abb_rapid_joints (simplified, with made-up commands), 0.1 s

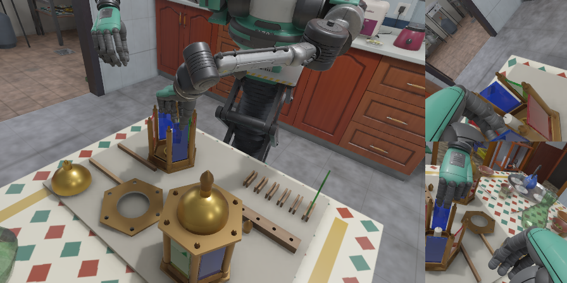R joints 44 99 -36 116 117 -46 -10, 453 -312 245, -2 27 -96, 89 44 10, 30, tips 15 24 124, 21 69 126, 4 69 125, -12 70 122, -28 72 109. L joints 91 -2 -83 36 119 -88 -90, 542 -72 162, -2 -3 -100, 58 81 -3, 0, tips 14 -40 124, 24 -53 125, 6 -54 125, -10 -43 56, -22 -42 51. Torso joints 229. Base. Camera 1015 194 515, -75 -28 -60, -41 91 10
T_ROB_R: MoveAbsJ [44.2,98.8,-36.0,116.4,117.4,-46.3,-9.7], v10, fine, tool0;
T_ROB_R: g_MoveTo 30.2;
T_ROB_R: Set_thumb [15.1,24.1,124.1];
T_ROB_R: Set_index [21.0,69.3,125.7];
T_ROB_R: Set_middle [4.1,69.3,125.3];
T_ROB_R: Set_ring [-12.4,70.1,121.7];
T_ROB_R: Set_little [-27.6,72.0,109.3];
T_ROB_L: MoveAbsJ [91.4,-1.6,-82.7,35.8,118.9,-88.4,-89.7], v10, fine, tool0;
T_ROB_L: g_MoveTo 0.0;
T_ROB_L: Set_thumb [14.5,-39.9,123.8];
T_ROB_L: Set_index [23.5,-53.3,125.4];
T_ROB_L: Set_middle [5.7,-54.1,125.0];
T_ROB_L: Set_ring [-9.9,-42.6,55.8];
T_ROB_L: Set_little [-21.9,-41.9,51.0];
Set_torso [228.8];
Set_base [0.0,0.0,0.0];

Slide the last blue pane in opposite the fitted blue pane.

T_ROB_R: g_MoveTo 29.7;
T_ROB_R: Set_thumb [15.1,24.7,124.3];
T_ROB_R: Set_index [21.0,69.4,125.7];
T_ROB_R: Set_middle [4.1,69.2,125.4];
T_ROB_R: Set_ring [-12.4,70.5,121.8];
T_ROB_L: MoveAbsJ [91.1,-0.9,-82.8,36.9,118.8,-87.7,-89.0], v50, fine, tool0;
T_ROB_L: g_MoveTo 0.3;
T_ROB_L: Set_thumb [15.9,-54.9,117.8];
T_ROB_L: Set_index [21.5,-44.4,121.5];
T_ROB_L: Set_middle [6.1,-46.9,120.8];
T_ROB_L: Set_ring [-10.0,-42.8,55.5];
T_ROB_L: Set_little [-21.5,-41.9,51.0];
Set_base [0.1,0.0,0.0];
